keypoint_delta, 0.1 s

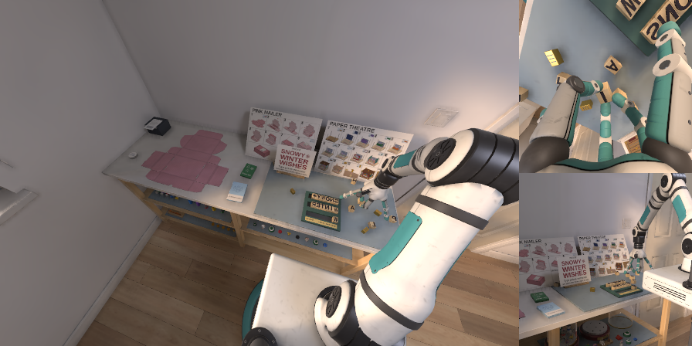R 506 744 408, -1 100 -4, 55 4 83, 25, tips 0 -20 146, 100 -33 139, 11 15 146, -13 18 147, -101 -33 139. Base. Camera 828, 0 78 62, 100 0 0

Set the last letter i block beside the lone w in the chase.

R440500485511499501483500481t500504498i499501501m498499499r504493497l500500500 B500500500
